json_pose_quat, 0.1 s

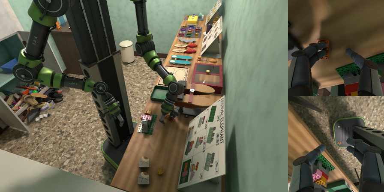R 191 -179 93, 0 0 -100, -100 0 0, 54, tips 0 -36 145, 12 35 146, -12 35 147. L 387 66 22, 0 3 -100, -11 -99 -3, 51, tips 0 34 145, 12 -34 146, -12 -33 146. Base. Camera 803 -517 869, -54 52 -66, 74 67 -8
{"right": {"position": [0.191, -0.179, 0.093], "rotation": [0.000, 0.708, -0.706, -0.001], "gripper": 0.054, "thumb": [0.000, -0.036, 0.145], "index": [0.012, 0.035, 0.146], "middle": [-0.012, 0.035, 0.147]}, "left": {"position": [0.387, 0.066, 0.022], "rotation": [0.014, -0.998, 0.056, 0.001], "gripper": 0.051, "thumb": [0.000, 0.034, 0.145], "index": [0.012, -0.034, 0.146], "middle": [-0.012, -0.033, 0.146]}, "base": [0.000, 0.000, 0.000]}

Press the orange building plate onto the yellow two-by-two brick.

{"right": {"middle": [-0.012, 0.036, 0.147]}, "left": {"position": [0.383, 0.049, 0.021], "rotation": [0.012, -0.998, 0.057, 0.002], "gripper": 0.050, "thumb": [0.000, 0.034, 0.146], "index": [0.012, -0.033, 0.147], "middle": [-0.012, -0.033, 0.147]}}
